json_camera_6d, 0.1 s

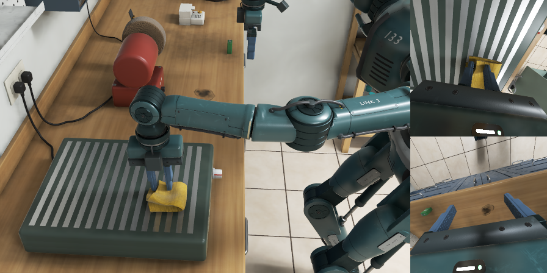R 136 -273 1385, 0 78 62, -6 62 -78, 110. L -96 104 1019, 6 79 61, 100 -2 -7, 23. Camera 818, 0 -78 -62
{"right": {"position": [0.136, -0.273, 1.385], "rotation": [0.998, 0.041, -0.048, -0.063, 0.619, -0.783], "gripper": 0.110}, "left": {"position": [-0.096, 0.104, 1.019], "rotation": [0.042, -0.617, 0.786, 0.997, -0.023, -0.072], "gripper": 0.023}}

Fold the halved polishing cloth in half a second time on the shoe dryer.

{"right": {"position": [0.136, -0.273, 1.385], "rotation": [0.998, 0.041, -0.048, -0.063, 0.620, -0.782], "gripper": 0.110}, "left": {"position": [-0.096, 0.105, 1.018], "rotation": [0.042, -0.619, 0.784, 0.999, 0.005, -0.050], "gripper": 0.023}}
